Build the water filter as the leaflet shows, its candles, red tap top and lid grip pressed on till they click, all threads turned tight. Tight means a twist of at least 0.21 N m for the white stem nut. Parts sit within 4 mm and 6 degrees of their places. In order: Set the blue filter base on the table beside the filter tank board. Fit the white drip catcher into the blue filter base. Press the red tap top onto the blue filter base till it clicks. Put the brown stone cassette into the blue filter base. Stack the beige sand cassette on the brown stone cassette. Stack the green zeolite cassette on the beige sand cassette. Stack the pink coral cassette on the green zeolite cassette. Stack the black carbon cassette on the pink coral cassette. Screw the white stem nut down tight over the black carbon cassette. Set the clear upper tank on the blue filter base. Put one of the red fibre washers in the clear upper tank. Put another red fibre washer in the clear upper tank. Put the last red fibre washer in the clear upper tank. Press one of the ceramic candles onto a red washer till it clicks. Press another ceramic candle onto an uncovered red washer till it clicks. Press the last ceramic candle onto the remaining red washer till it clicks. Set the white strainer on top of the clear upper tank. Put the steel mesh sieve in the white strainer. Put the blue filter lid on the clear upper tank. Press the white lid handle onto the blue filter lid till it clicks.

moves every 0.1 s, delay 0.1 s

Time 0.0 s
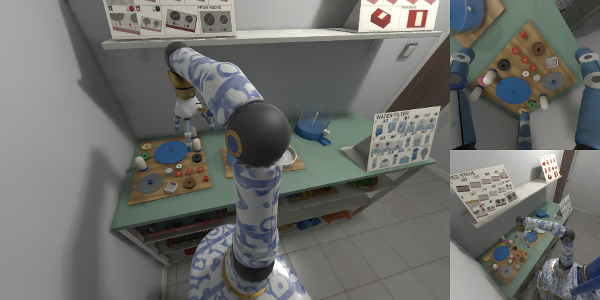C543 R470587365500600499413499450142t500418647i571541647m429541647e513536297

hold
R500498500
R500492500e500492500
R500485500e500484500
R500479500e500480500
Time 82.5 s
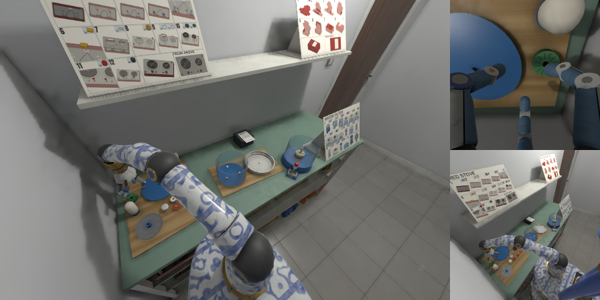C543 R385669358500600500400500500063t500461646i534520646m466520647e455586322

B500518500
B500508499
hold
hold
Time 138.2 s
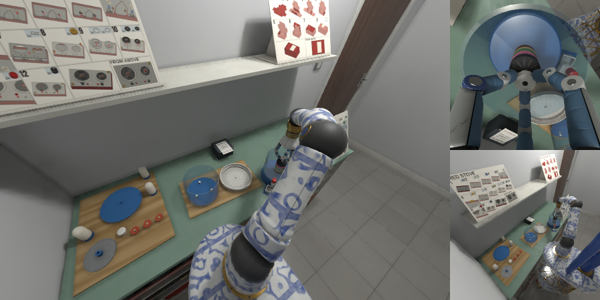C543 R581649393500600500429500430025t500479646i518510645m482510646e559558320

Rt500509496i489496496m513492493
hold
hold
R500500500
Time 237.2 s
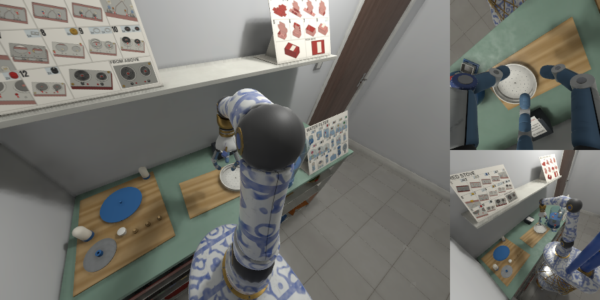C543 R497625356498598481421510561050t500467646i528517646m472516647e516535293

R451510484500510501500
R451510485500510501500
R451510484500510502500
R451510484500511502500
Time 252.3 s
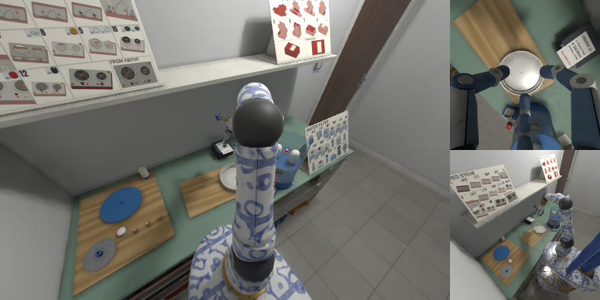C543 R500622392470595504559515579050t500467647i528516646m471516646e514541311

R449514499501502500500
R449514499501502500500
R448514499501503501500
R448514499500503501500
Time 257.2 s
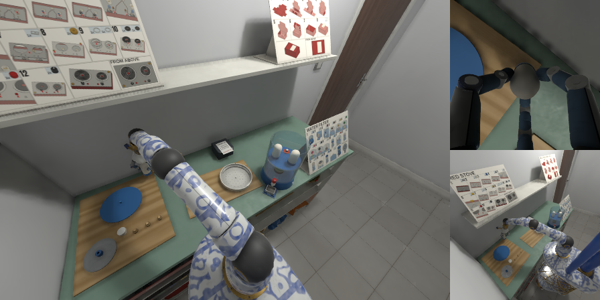C543 R391662390472595512580516558036t500474646i522513646m477513646e461580325

R550481502498512498500
R550482503497513498500
R550482503497513497500
R550482503498512497500
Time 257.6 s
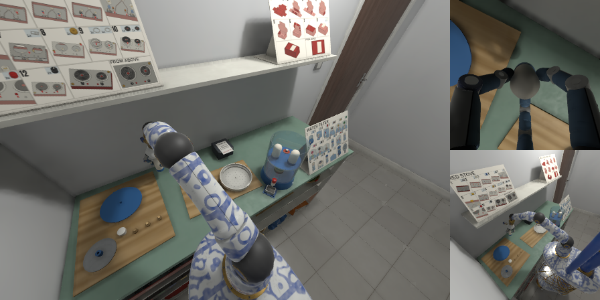C543 R410655391476596513588516544036t500474646i522513646m477513646e468567322

R550482503498512498500
R551482503498513498500
R550482502498512498500
R549482502498512498500
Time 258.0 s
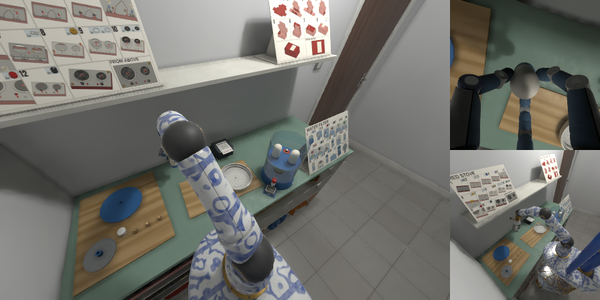C543 R435646392481597515596514524036t500474646i522513646m477513646e480554316

R550482503499513497500i485489493
R550483503499513498500
R550482503499513498500
R550482503499512498500
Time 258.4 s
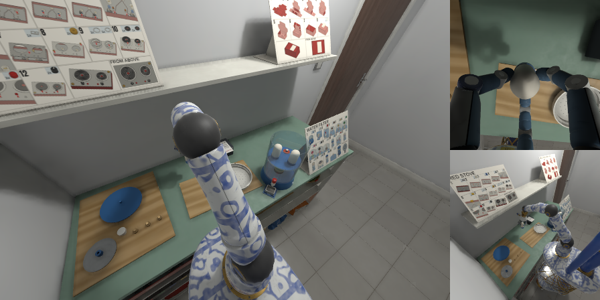C543 R457639394487598517599512505036t500474646i522513646m477513646e489546311

R549482503499512498500
R549482503499512498500
R549481503500512498500
R549480503500513499500
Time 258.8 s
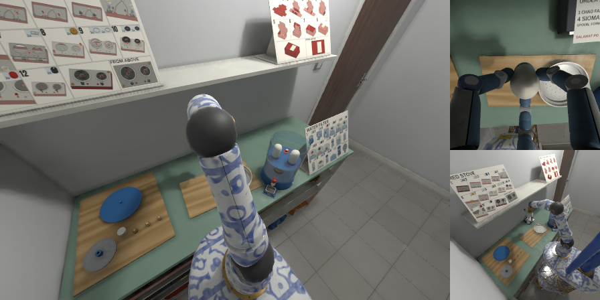C543 R479631395492598519599511487036t500474646i522513646m477514646e497542307

R549479503500513499500
R548479502500512498500
R548478502500512498500
R547479502501512499500m516489493
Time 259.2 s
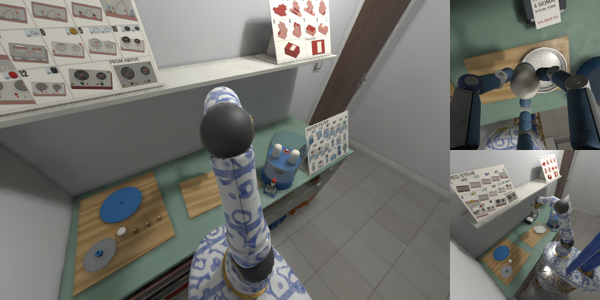C543 R500621396497598520594509468036t500474646i522513646m477514646e503539304

R548479503501512499500
R547479503501512499500
R547479503501512499500
R548478502501512499500
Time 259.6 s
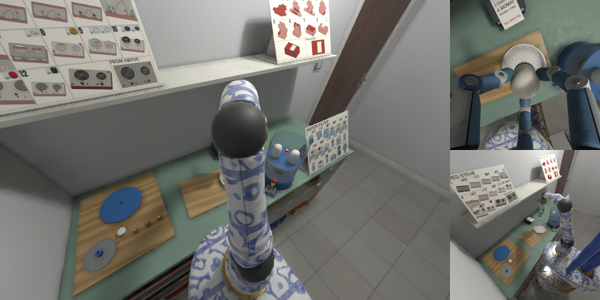C543 R522612397501598522587510452036t500474646i522513646m477513646e508538304

R548479502501512499500
R547479502501512499500
R547480503502512499500
R549482503502512499500
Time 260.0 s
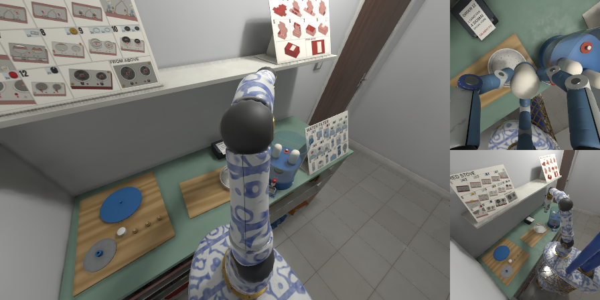C543 R543603398506597523577510437036t500474646i522513646m477513646e512539307

R549485502502512499500
R551492502503512499500
R550502503503512499500
R546515503502512499500
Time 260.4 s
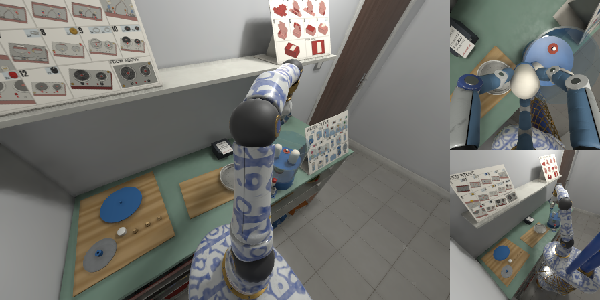C543 R565600399511596525564512424036t500474646i522513646m477513646e516542314

R541527502502510500500
R534536501503508500500
R528539501503507499500
R520533501502506499500
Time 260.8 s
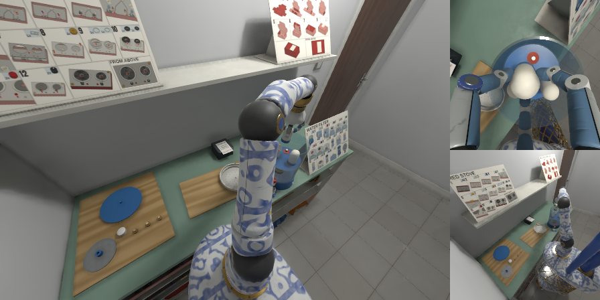C543 R582614400514595526553515416036t500474646i522513646m477513646e521546321

R513524501
R506512500501501499500
hold
R499499499500500500500t500513495m516488492
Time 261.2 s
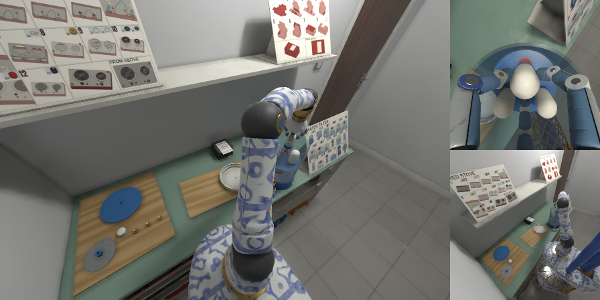C543 R585621400516595527550515415036t500474646i522513646m477513646e522548324

hold
hold
R503508504t500516493i482488490m519487489
R505516508499500500500t500521490i476485486m525484485
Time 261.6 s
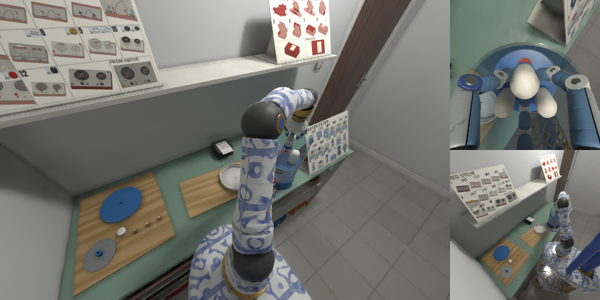C543 R586621401516595527550515415036t500474646i522513646m477513646e522548324

R505515507t500522490i475484485m526484484
R502511502
R500508499
R500507499
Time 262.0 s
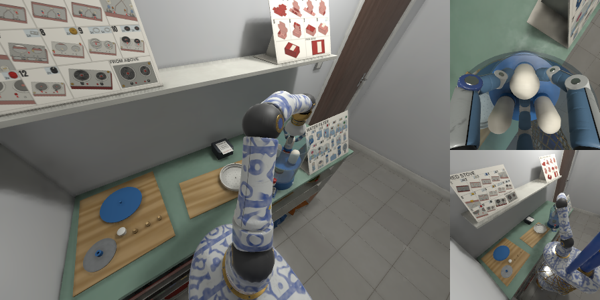C543 R587628403516595525550515415035t500474646i522513646m477513646e523551328

R500508500
R500507500
R500505500
hold
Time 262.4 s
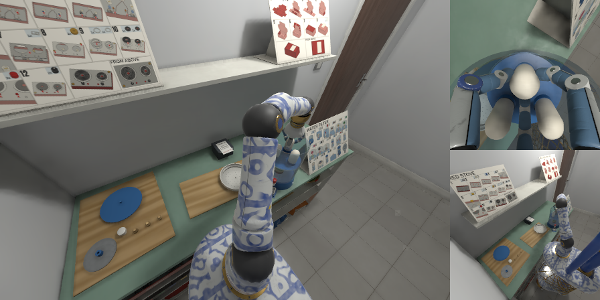C543 R587630403516595526550515415035t500474646i522512646m478513645e524551328

hold
hold
R500505500
R500507500
R500509501
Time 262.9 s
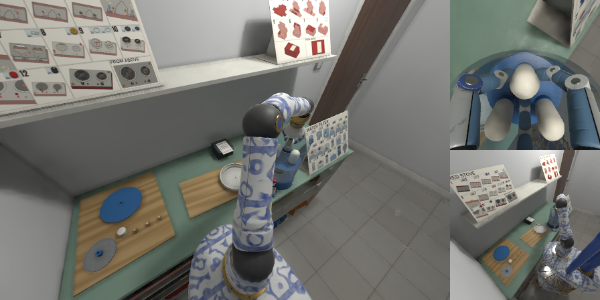C543 R587631403516595526550515415035t500474646i522512645m478513645e524551329

R501511501m524484486
R501512500
R501512501i473487485m524486486
R500510500
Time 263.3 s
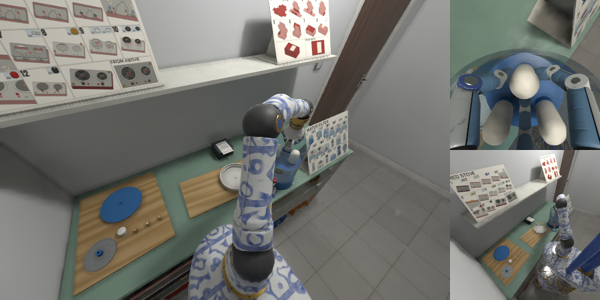C543 R587632403516595526550515415035t500474646i523511645m479512645e524552329

hold
hold
R500505501t500512496i486493494m513493495
R500501501t500500499i499500500m501500500
R500501500t500499500i501500500m499500500
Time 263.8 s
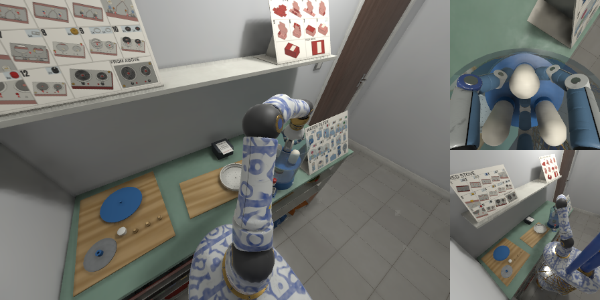C543 R587632403516595526550515415035t500474646i523511645m479513644e524552329

R500501500t500498500i501500500m499500500
Rt500498500i501500500m499500500
hold
Rm499500500
hold
R500493500
